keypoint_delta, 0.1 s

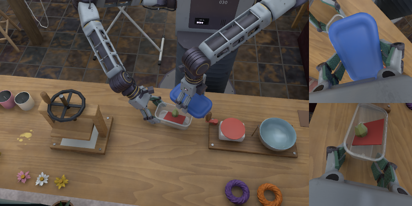R -20 1036 604, 63 74 -22, -33 1 -95, 78. L 114 901 583, 0 100 0, 69 0 73, 97. Camera 1913, -3 84 54, 100 3 0

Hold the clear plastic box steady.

R500500500497501491503501509 L480502494470500505527498493
